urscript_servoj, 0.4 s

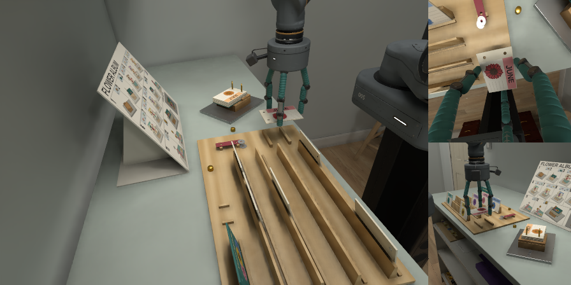R joints -65 114 22 119 -12 45 91, 335 -98 87, 1 -1 -100, 48 -88 1, 87. Torso joints 747. Camera 606 514 461, -9 -81 -58, -98 17 -9
servoj([-1.1359, 1.9878, 0.3786, 2.0689, -0.2126, 0.7933, 1.5918])
rq_move(81)
set_torso([0.747])

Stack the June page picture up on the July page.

servoj([-1.0777, 1.9421, 0.2580, 2.0107, -0.2772, 1.0152, 1.5138])
rq_move(103)
